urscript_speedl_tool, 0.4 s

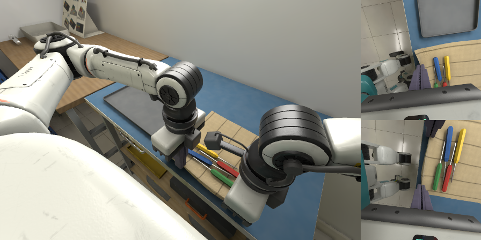R 126 399 108, 0 100 0, 65 0 76, 2. L 1 398 218, 1 100 0, 65 -1 76, 2. Base. Camera 1230, 0 72 70, 100 0 0

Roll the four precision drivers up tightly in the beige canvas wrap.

speedl(in_tool([-0.001, 0.159, -0.041, 0.00, 0.00, 0.00]), a=5) # right
rq_move(255) # right
speedl(in_tool([-0.002, 0.158, -0.039, 0.00, 0.00, 0.00]), a=5) # left
rq_move(255) # left
set_base([0.000, 0.000, 0.000])
